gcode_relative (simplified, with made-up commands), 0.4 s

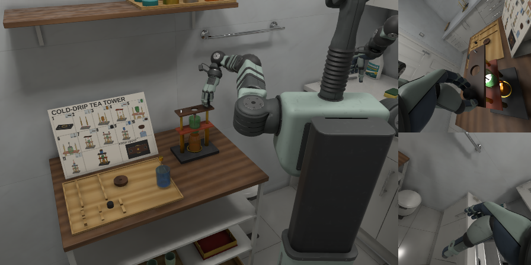R 419 -238 427, 0 0 -100, 100 0 0, 81, tips 13 -10 103, 18 89 104, 3 90 105, -11 90 102. L 526 336 250, 0 1 -100, 94 -35 -1, 28, tips 13 -19 104, 20 -59 105, 6 -60 105, -8 -34 55. Base. Camera -768 359 879, 85 1 -52, 1 -100 0

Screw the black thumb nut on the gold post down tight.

T1 G91 G1 X-0.2 Y0.2 Z0.1
T2 G91 G1 X0.6 Y-1.3 Z0.8 A0.1 B0.2 C-3.8 S4.6
T2 M100 (thumb) 0.1 -3.7 0.0
T2 M100 (index) 0.0 4.6 0.1
T2 M100 (middle) 0.0 4.6 0.0
